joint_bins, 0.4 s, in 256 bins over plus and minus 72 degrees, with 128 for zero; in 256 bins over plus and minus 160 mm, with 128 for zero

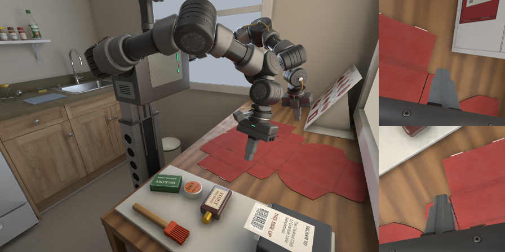R joints 106 -3 -133 73 -69 28 88, 578 -136 76, -8 -25 -96, -96 28 1, 0. L joints 104 15 -130 73 -66 7 53, 660 281 77, 17 25 -95, 98 -9 15, 0. Torso joints 749. Base. Camera 733 -658 431, -54 73 -42, 81 58 -5

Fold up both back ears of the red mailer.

115 126 126 113 128 125 124 1 115 125 132 115 129 120 125 0 127 128 128 128
